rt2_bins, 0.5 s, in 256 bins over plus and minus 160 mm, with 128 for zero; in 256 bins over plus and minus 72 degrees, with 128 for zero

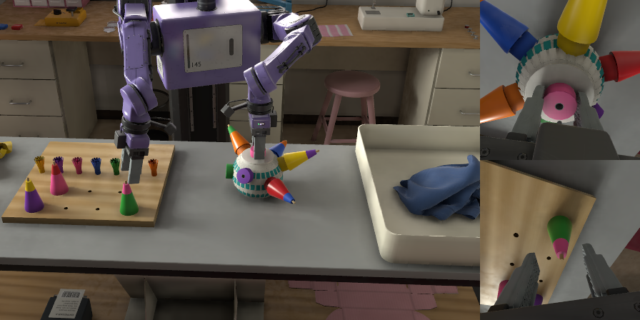R 618 -351 135, 2 -20 -98, 99 14 -1, 56. L 603 -1 132, 0 0 -100, 98 -22 0, 40. Base. Camera 1866 -440 940, -81 25 -53, 29 96 0

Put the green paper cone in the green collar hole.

0 130 121 74 128 128 128 104 128 128 125 128 128 128 167 128 128 128
